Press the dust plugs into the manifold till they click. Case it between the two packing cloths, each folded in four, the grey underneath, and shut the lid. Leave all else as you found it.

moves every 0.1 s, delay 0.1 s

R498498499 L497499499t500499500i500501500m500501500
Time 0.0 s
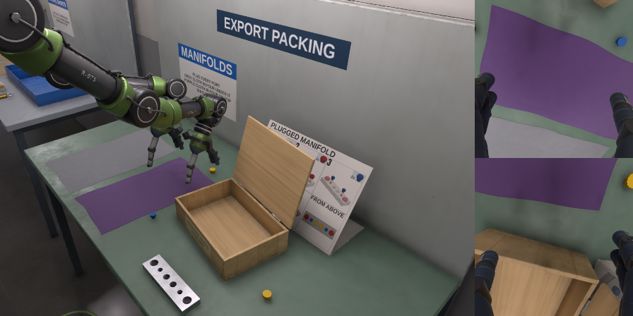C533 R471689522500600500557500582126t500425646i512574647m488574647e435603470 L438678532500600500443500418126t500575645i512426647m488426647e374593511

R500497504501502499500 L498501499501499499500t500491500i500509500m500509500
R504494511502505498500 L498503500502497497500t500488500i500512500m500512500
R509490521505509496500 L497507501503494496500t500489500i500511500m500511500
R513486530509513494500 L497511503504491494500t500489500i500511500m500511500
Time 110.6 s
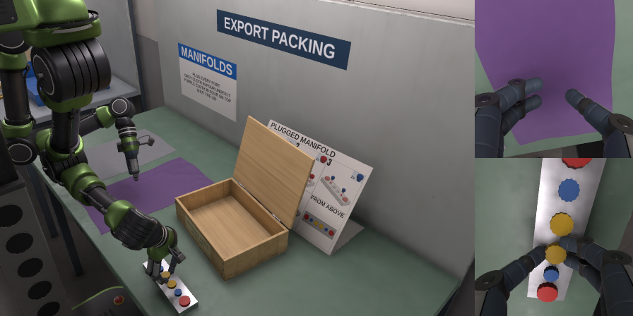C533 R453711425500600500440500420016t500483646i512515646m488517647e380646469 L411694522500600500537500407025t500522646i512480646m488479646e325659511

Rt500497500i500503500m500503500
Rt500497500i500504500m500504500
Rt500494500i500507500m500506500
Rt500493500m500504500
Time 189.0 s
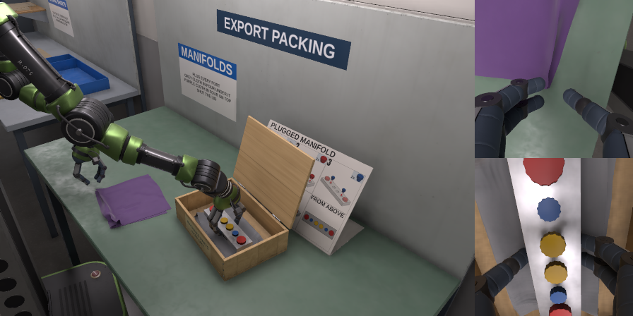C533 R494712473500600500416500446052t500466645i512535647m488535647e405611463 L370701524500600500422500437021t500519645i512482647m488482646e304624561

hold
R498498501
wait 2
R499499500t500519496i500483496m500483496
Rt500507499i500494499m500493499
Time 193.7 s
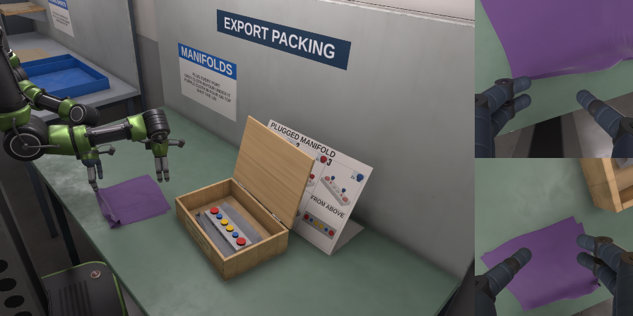C533 R436688516501600500524499403052t500465646i512534647m488534646e362624463 L380696512500600501526501404052t500535645i512466647m488467646e297623565

R459511524500479501500 L522490485499481500500
R466513520500483500500 L519496487499485500500
R474514515501487500500 L513502490500488500500
R484511509 L508503494
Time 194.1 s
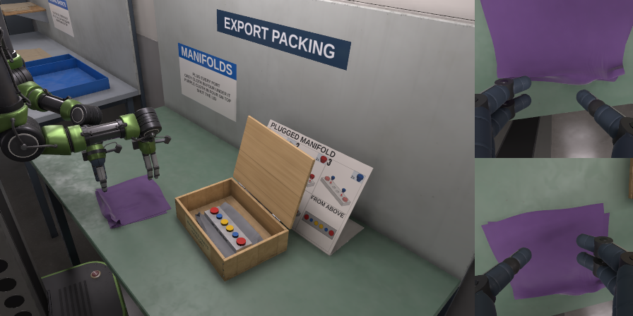C533 R423692524501600499547499412052t500465646i512534647m488534646e359624462 L387694507499600500547500412052t500535645i512466647m488467646e304624562

hold
hold
hold
L499500500
hold
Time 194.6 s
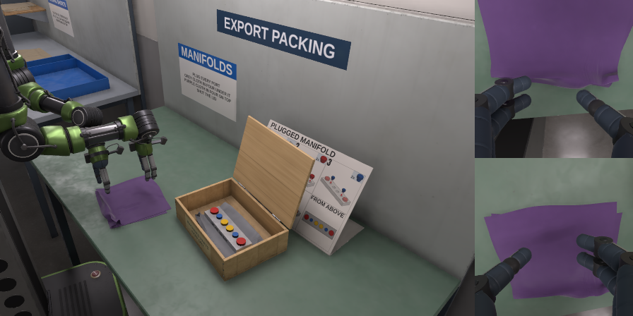C533 R421694526500600500550500413052t500465646i512534647m488534646e359624462 L388694506500600500550500413052t500535645i512466647m488467646e305624562

hold
R499512499 L498513500
R498525499 L496526499
R498536499 L495536499
R499540500 L495540499
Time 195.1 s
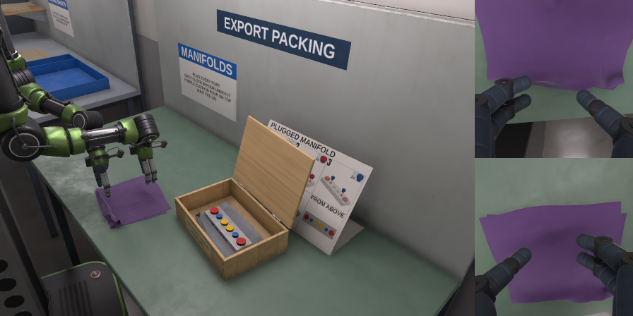C533 R421699525500600500549500413052t500465646i512534647m488534646e359624463 L388699506500600500550500413052t500535645i512466647m488467646e305624561

R499539500 L496539500
R499535499 L496535500
R499529500 L497529499
R499522500500500500500 L498523499
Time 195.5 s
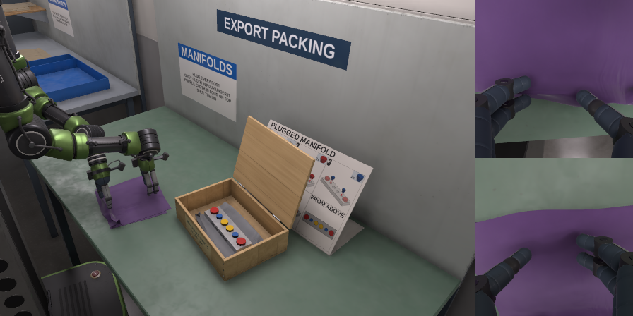C533 R421713525500600500549500413052t500465646i512534647m488534646e364624465 L387713506499600500550501413052t500535645i512466647m488467646e309624560

R499514500 L498514500
L499507500
hold
hold
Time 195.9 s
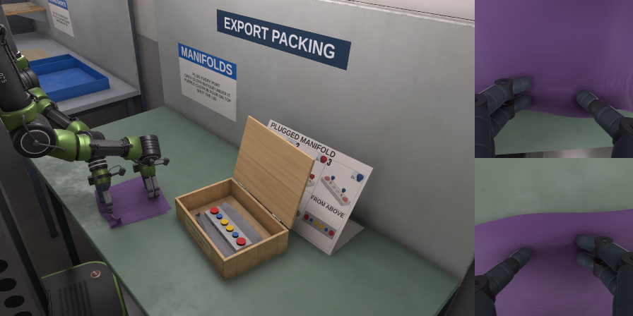C533 R421716525500600500550500413052t500465646i512534646m488534646e365623466 L387716506500600500550501413052t500535645i512466646m488466646e310624559

hold
R499502499t500504500i500496500m500496500 L499502501t500496500i500504500m500504500
R498502499t500505500i500495500m500495500 L500502501t500495500i500505500
hold
Rt500505500i500496500m500495500 Lt500495500i500504500m500504500
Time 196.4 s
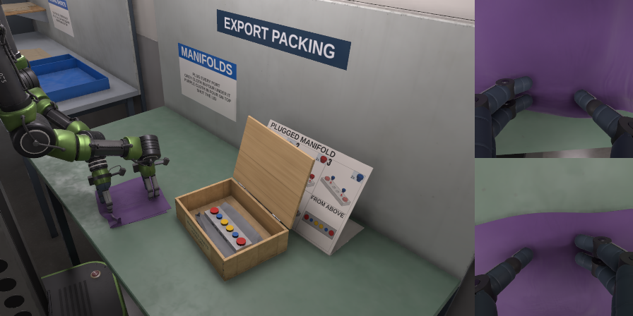C533 R421716525500600500550500413045t500469645i512531646m488531646e365623466 L387716506500600500550501413045t500531645i512469646m488469646e310624559

Rt500505500i500496500m500495500 Lt500495500i500504500m500504500
Rt500505500i500496500 Li500504500
Rt500505500i500496500m500495500 Lt500495500i500504500m500504500
Rt500505500i500496500m500496500 Li500504501m500504501
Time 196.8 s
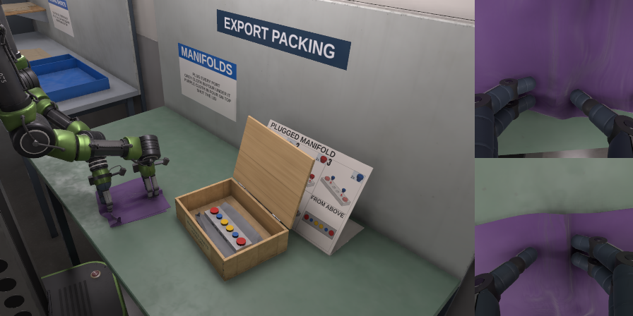C533 R421716526500600500550500413037t500473645i512527646m488527646e365623466 L387716506500600500550500413038t500527645i512472646m488472646e310624559

Rt500505500m500496500 Lt500496501i500504501
Rt500505500i500496500m500496500 Lt500496500i500504500m500504500
Rt500504500m500496500 Lt500495500i500505500m500505500
Rt500504500i500497500m500496500 L498502500t500495500i500505500m500505500
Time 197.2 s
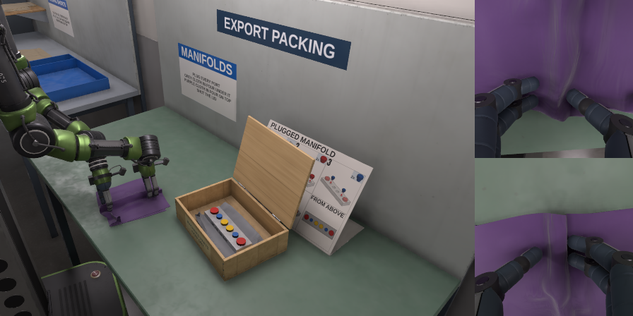C533 R421716526500600500550500413027t500479645i512523646m488522646e365623466 L387716506500600500550500413030t500523645i512476646m488476646e310624559

Rt500504501i500497501m500496501 Lt500495500
Rt500504501i500497501m500496501 Lt500496500i500504500m500504500
Rt500504500i500497500m500496500 Lt500495500i500504500m500504500
Rt500505500i500496500m500495500 Lt500495500i500504500m500504500
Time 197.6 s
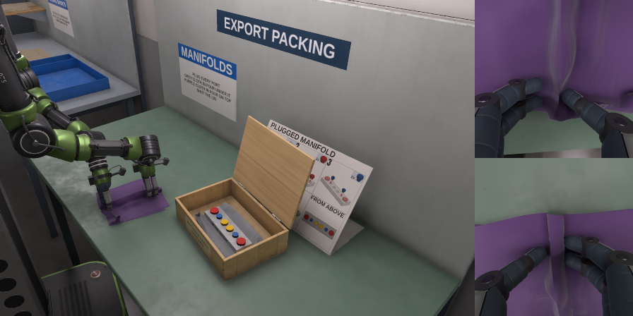C533 R421716526500600500550500413018t500484646i512519646m488518647e365623466 L387716506500600500550500413019t500517645i512481646m488481646e310624559

Rt500505500i500496500m500494500 Li500504500m500504500
Rt500505500 Lt500495500i500504500m500504500
Rt500505500i500496501m500494500 Lt500495500i500504500m500504500
Rt500505500i500496501m500494500 Lt500495500i500504500m500504500
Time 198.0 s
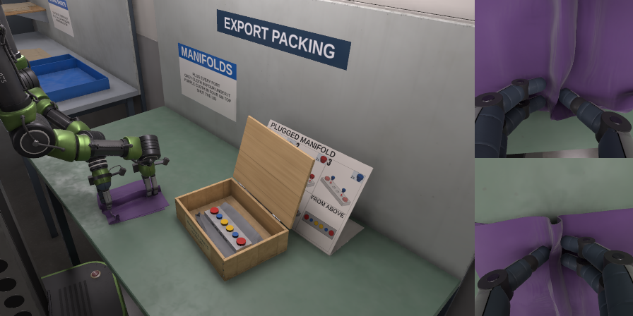C533 R421716526500600500550500413010t500488646i512516646m488514647e365623466 L387716506500600500550500413012t500513646i512483646m488484646e310624559

Rt500505500i500495500m500494500 L499502501500500500500t500495500i500505500m500504500
Rt500506500i500494500m500494500 Lt500499500i500505500m500505500
Rt500501499i500494499m500493499 Li500505500m500505500
Ri500494499m500493499 Li500506500m500505500
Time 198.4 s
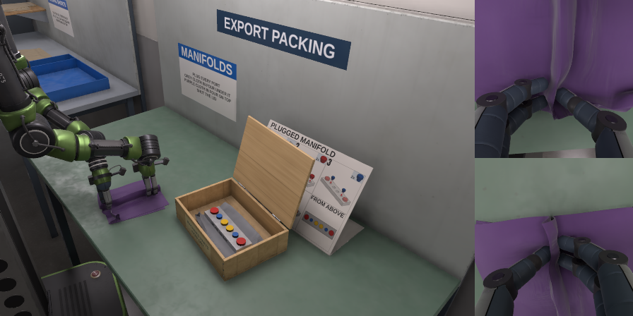C533 R421716525500600500550500413003t500491646i512512647m488510648e365623466 L387716506500600500550500413008t500511646i512486647m488487647e310624559

Ri500493499m500498499 Li500506500m500506500
Li500506499m500506499
R499502499t500501500i500494500 Li500507499m500506499
R499499499t500504498i500497498m500495498 L498500500m500507499
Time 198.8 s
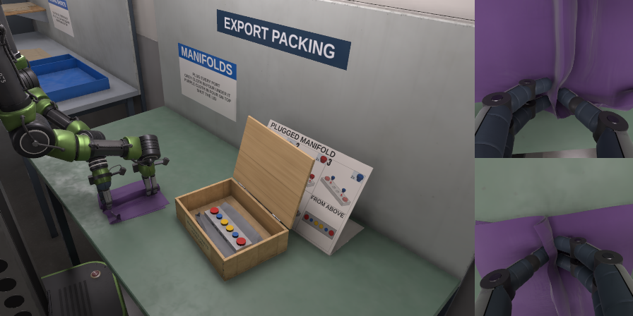C533 R421716525500600500550500413002t500489646i512508647m488508647e365623466 L387716506500600500550500413005t500512646i512490647m488491647e310624559

R499494499t500513494i500491495m500488495 L498495500i500506499m500501499
R499485499t500521489i500485492m500482492 L498486500i500506499
R499476500t500523488i500483492m500481491 L498478499i500506500
R499479500t500522488i500483492 L498479499i500505500
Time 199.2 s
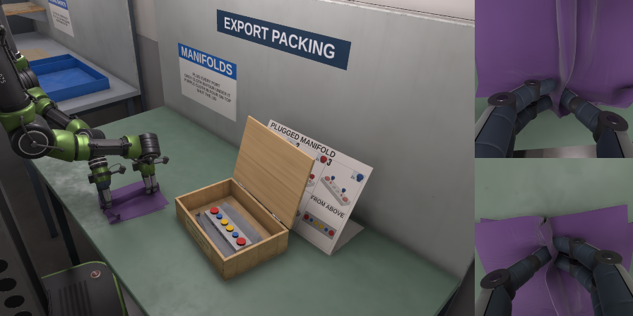C533 R421712525500600500550500413000t500491645i512507646m488506646e363624465 L387712506500600500550500413001t500512646i512495647m488492646e308624560

R498487500 L498487500t500494498i500503499m500503500
Lt500485494i500509495m500510497
Lt500478488i500515491m500516493
Lt500476486i500519489m500518491
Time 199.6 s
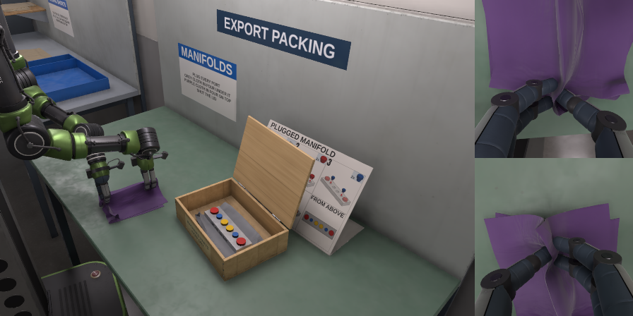C533 R420709525500600500550500413000t500491645i512506646m488506646e362624464 L387709506500600500550500413000t500509645i512495647m488494646e307624560

Lt500477487
hold
Li500519490
L498500499
hold
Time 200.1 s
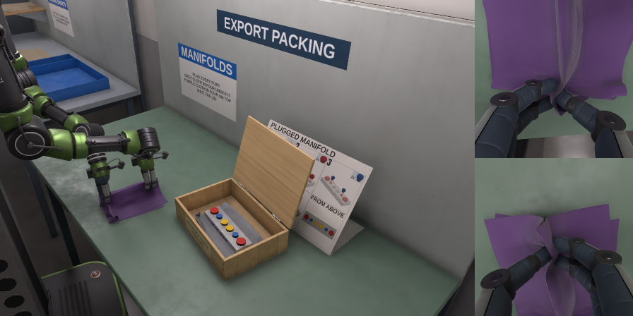C533 R420709525500600500550500413000t500491645i512506646m488506646e362624464 L387709506500600500550500413000t500508645i512495647m488494646e307624560

hold
hold
R499486500 L499486500
R499471500 L499471500
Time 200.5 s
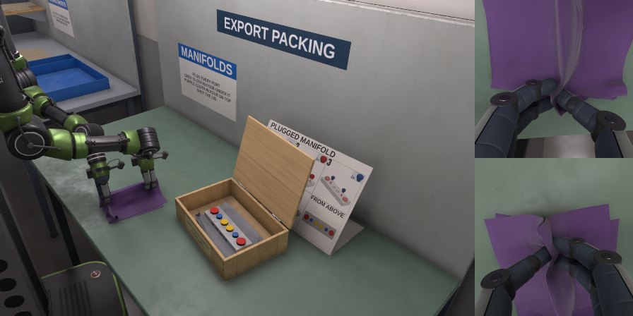C533 R420708525500600500550500413000t500491645i512506646m488506646e362624464 L387708506500600500550500413000t500508645i512495647m488494646e307624561

R499454500 L499454499
R499445498500501500500 L498445500500501500500
R503443492499506499500 L499443500501507500500
R508447485498513499500 L499447501503513500500
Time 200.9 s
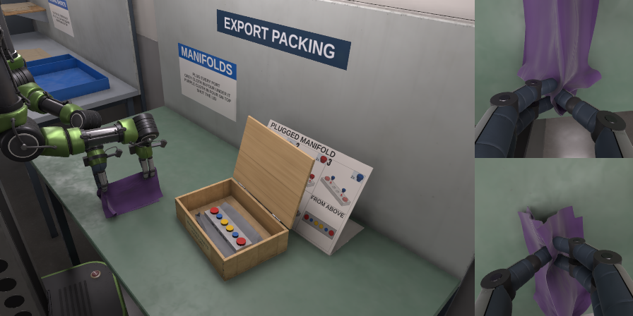C533 R421694525500600500549500413000t500491645i512506646m488506646e359624462 L387694506500600500549500413000t500508645i512495647m488494646e304624562

R511455479498519499500 L500455502504518500500
R512462476498522499500 L501462502505521500500
R511467473498523499500 L502467502505523499500
R511469473497523498500 L503469502505524499500
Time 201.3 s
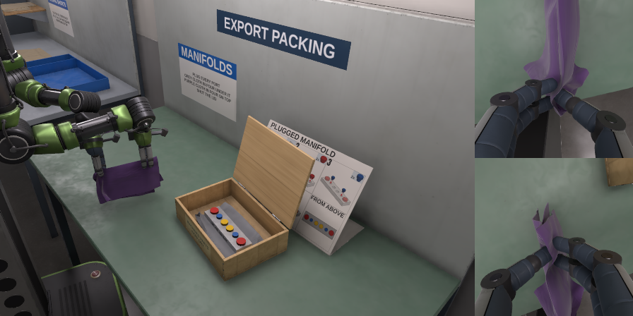C533 R425678517501600498527498404000t500491645i512506646m488506646e353624459 L388678507501600505527504404000t500508645i512495647m488494646e305624561

R510470472497524498500 L504470502504523499500
R509470473497524499500 L504470503504523499500
R508470473497524499500 L506470503504523498500
R506470473497523499500 L506471503505523498500
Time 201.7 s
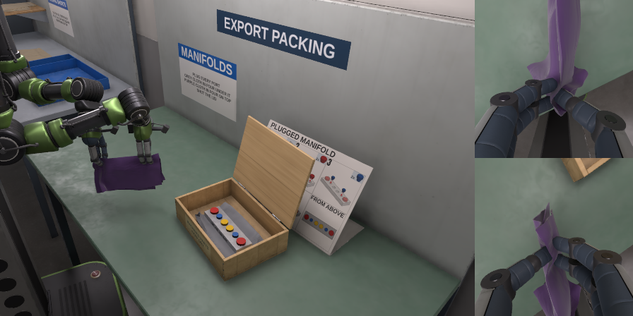C533 R428668508501600494500494400000t500491645i512506646m488506646e350623458 L389669508505599509501509400000t500508645i512495647m488494646e310624559

R505471474497522499500 L507472503504522497500
R504473476497521499500 L507474503504521498500
R503477479497518500500 L507476502503518498500
R501481482498515500500 L506480502503515498500
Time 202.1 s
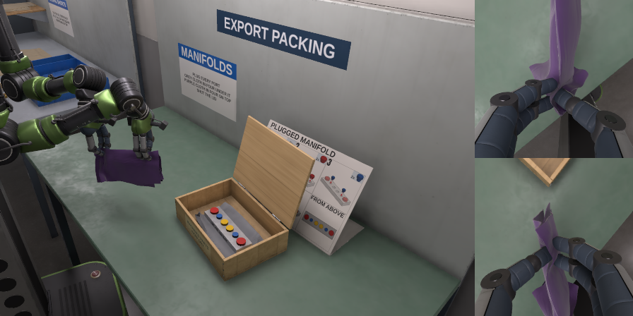C533 R430659499500600491476492403000t500491645i512506646m488506646e347623457 L392660509511599511477513404000t500508645i512495647m488494646e315623556

R500487488499510500500 L503487501502510499500
L501493501
hold
hold
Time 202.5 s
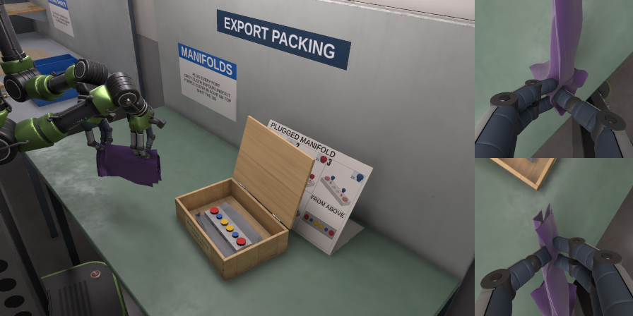C533 R430656496499600491467491406000t500491645i512506646m488506646e347623458 L394657509513598512469515406000t500508645i512495647m488494646e317623555

hold
hold
B501498500
B505491500
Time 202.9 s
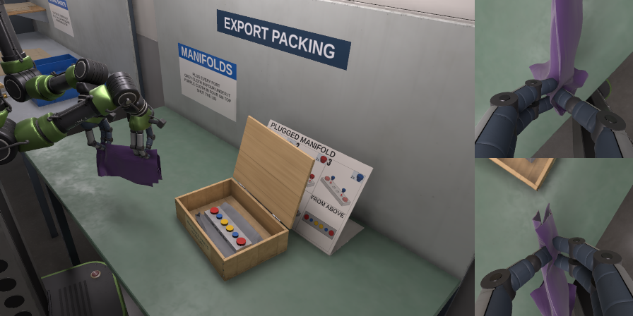C533 R430656496499600490467491406000t500491645i512506646m488506646e347623457 L394656509512598512469515406000t500508645i512495647m488494646e318623555

B510479500
R502501498500500500500 L501500498500500500500 B516468499
R505502496 B521458499
L505501495 B524451499
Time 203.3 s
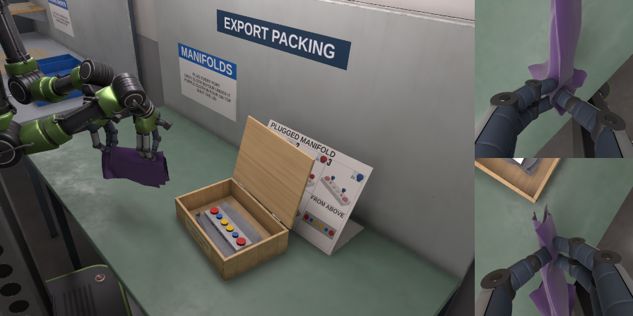C533 R441656488500599490467490406000t500491645i512506646m488506646e358623449 L404656501513598511469515406000t500508645i512495647m488494646e330623546

B526446499
B527444499
B527445499
B526448499
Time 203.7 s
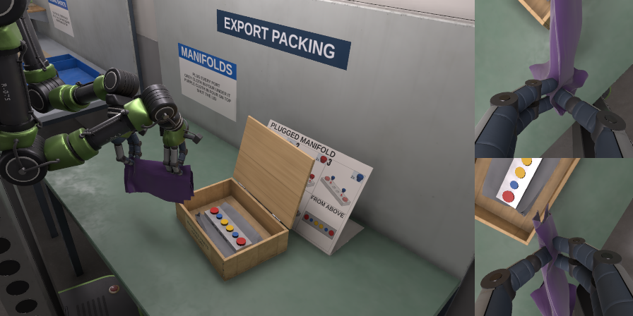C533 R461656473499600490467491406000t500491645i512506646m488506646e375623436 L425657485513599512468515406000t500508645i512495647m488494646e346623534

B524453499
B520460499
B515469499
B510479500
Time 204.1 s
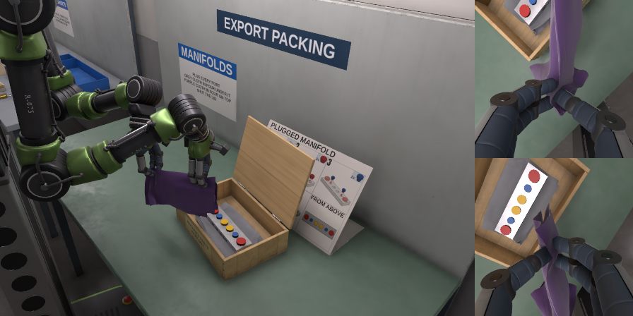C533 R479657459499600490467491406000t500491645i512506646m488506646e393623422 L443657472512599512468515407000t500508645i512495647m488494646e365623520

B505490500
hold
hold
hold
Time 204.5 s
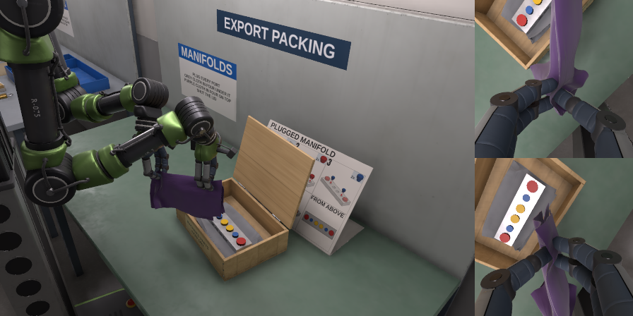C533 R481656457499600490467491406000t500491645i512506646m488506646e398623418 L445656470513598512468515406000t500508645i512495647m488494646e369623517

hold
hold
hold
hold
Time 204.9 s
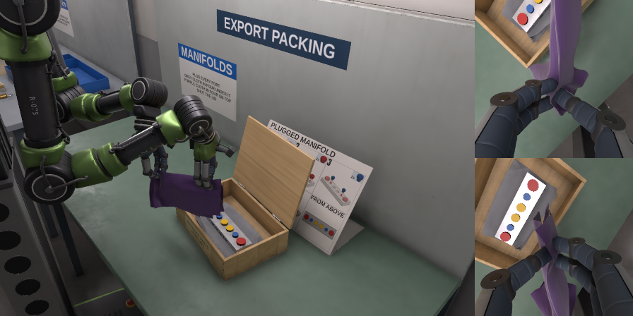C533 R482656457499600490466491406000t500491645i512506646m488506646e398623418 L446657470513599512468515407000t500508645i512495647m488494646e370623516

hold
hold
hold
hold
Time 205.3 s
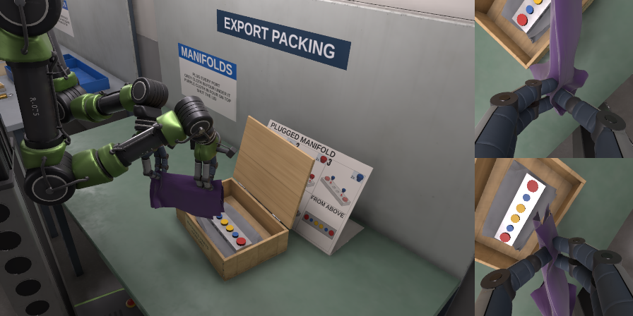C533 R482656457499600490466491406000t500491645i512506646m488506646e398623418 L445656470513598512468515406000t500508645i512495647m488494646e370623516

hold
hold
hold
R498499500
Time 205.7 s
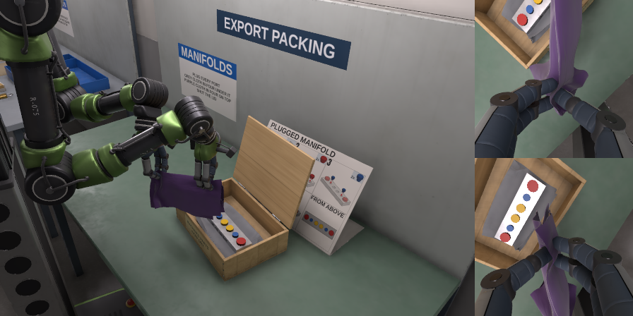C533 R482656457499600490466491406000t500491645i512506646m488506646e398623418 L446657469513599512468515406000t500508645i512495647m488494646e370623516

hold
hold
R496498496500504499500 L497498500501503498500
R494497490499509498500 L497497500501507495500
